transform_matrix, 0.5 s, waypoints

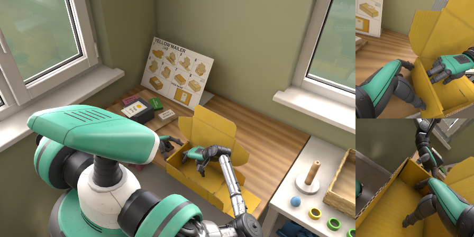R 478 42 825, 2 10 -99, 4 99 10, 94, tips 15 -12 123, 23 98 127, 6 97 127, -10 40 66, -22 39 60. L 480 139 841, 2 -85 -53, -100 -2 0, 96, tips 11 13 122, 21 -107 124, 6 -106 125, -10 -40 66, -21 -39 60. Base. Camera -213 -441 1886, 57 47 -67, 63 -78 -1
right matrix: -0.999 0.040 0.016 0.478 0.041 0.994 0.101 0.042 -0.012 0.101 -0.995 0.825; gripper: 0.094; thumb: 0.015 -0.012 0.123; index: 0.023 0.098 0.127; middle: 0.006 0.097 0.127; ring: -0.010 0.040 0.066; little: -0.022 0.039 0.060
left matrix: 0.009 -1.000 0.016 0.480 -0.526 -0.018 -0.850 0.139 0.850 0.000 -0.526 0.841; gripper: 0.096; thumb: 0.011 0.013 0.122; index: 0.021 -0.107 0.124; middle: 0.006 -0.106 0.125; ring: -0.010 -0.040 0.066; little: -0.021 -0.039 0.060
base: 0.000 0.000 0.000

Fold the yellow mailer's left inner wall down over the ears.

right matrix: -1.000 0.030 0.006 0.477 0.031 0.991 0.128 0.054 -0.002 0.128 -0.992 0.826; gripper: 0.096; index: 0.025 0.115 0.120; middle: 0.007 0.118 0.122; ring: -0.010 0.040 0.065; little: -0.021 0.039 0.059
left matrix: 0.010 -1.000 0.004 0.478 -0.519 -0.009 -0.855 0.131 0.855 0.006 -0.519 0.838; thumb: 0.020 0.011 0.123; index: 0.025 -0.105 0.125; middle: 0.006 -0.105 0.126
